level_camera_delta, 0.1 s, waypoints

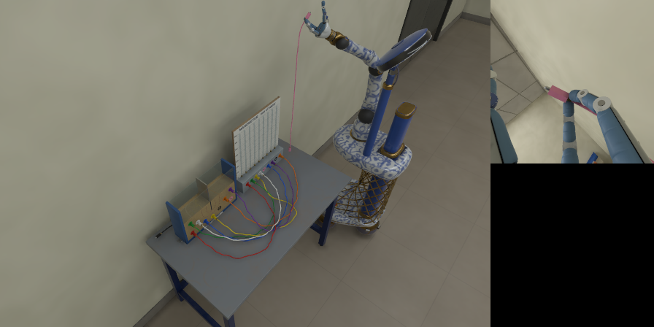R 298 818 1798, -83 -55 -6, -55 84 -5, 72, tips 0 -113 126, 8 -1 147, -11 -1 147. Base. Camera 1768, -2 72 69, 100 3 0

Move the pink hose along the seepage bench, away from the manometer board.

R505497494500498502486t500501501i488496494m511500496 B501500500
